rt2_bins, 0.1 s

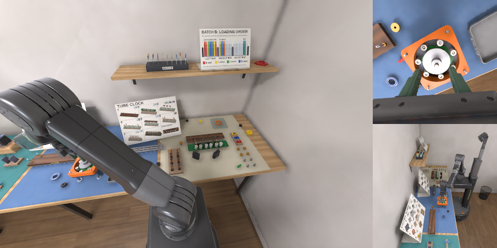R 379 506 139, 0 0 -100, -39 -92 0, 54. Base. Head -9 41. Camera -86 -10 723, 74 -11 -66, -15 -99 0

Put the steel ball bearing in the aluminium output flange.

0 127 142 130 128 128 140 129 128 128 128 128 128
